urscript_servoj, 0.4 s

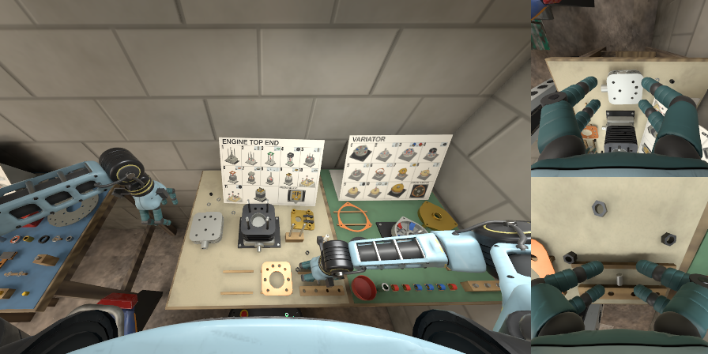R joints 55 53 -115 121 -141 62 -6, 248 -185 821, -1 0 -100, 5 -100 0, 36, tips 18 -25 110, 19 27 112, -19 26 112, -19 -27 112. L joints 69 78 -84 117 -101 79 41, 397 325 1004, 0 0 -100, 100 1 0, 57, tips 18 36 131, 19 -37 131, -19 -36 131, -19 37 131. Torso joints 832. Base. Head 0 52. Camera 129 1 1526, 62 0 -79, 0 -100 0
servoj([0.9600, 0.9309, -2.0009, 2.1155, -2.4584, 1.0832, -0.1116]) # right
rq_move(173) # right
set_thumb([0.018, -0.025, 0.110]) # right
set_index([0.019, 0.027, 0.112]) # right
set_middle([-0.019, 0.026, 0.112]) # right
set_ring([-0.019, -0.027, 0.112]) # right
servoj([1.1966, 1.3528, -1.4726, 2.0480, -1.7669, 1.3707, 0.7177]) # left
rq_move(125) # left
set_thumb([0.018, 0.036, 0.131]) # left
set_index([0.019, -0.037, 0.131]) # left
set_middle([-0.019, -0.036, 0.131]) # left
set_ring([-0.019, 0.037, 0.131]) # left
set_torso([0.832])
set_base([0.000, 0.000, 0.0000])
set_head([-0.0010, 0.9010])

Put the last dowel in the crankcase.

servoj([0.9517, 0.9304, -2.0026, 2.1070, -2.4739, 1.0669, -0.1080]) # right
rq_move(208) # right
set_thumb([0.018, -0.018, 0.108]) # right
set_index([0.019, 0.018, 0.108]) # right
set_middle([-0.019, 0.018, 0.108]) # right
set_ring([-0.019, -0.019, 0.108]) # right
rq_move(124) # left
set_thumb([0.018, 0.037, 0.131]) # left
set_index([0.019, -0.038, 0.131]) # left
